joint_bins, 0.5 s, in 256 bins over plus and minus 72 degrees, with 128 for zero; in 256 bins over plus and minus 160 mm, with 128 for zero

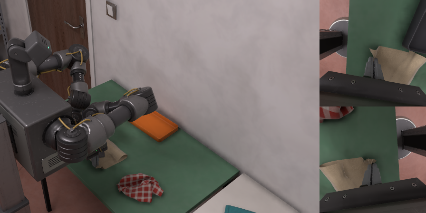R joints 87 -5 -121 124 -65 -19 126, 301 -45 819, 0 1 -100, -100 2 0, 2. L joints 84 5 -120 130 -69 -24 120, 304 101 819, 0 0 -100, 100 -3 0, 2. Torso joints 753. Base. Camera -439 -1146 2182, 57 55 -61, 72 -69 5

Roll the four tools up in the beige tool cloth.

145 141 139 115 128 154 104 0 147 139 138 114 131 157 103 8 127 128 128 128
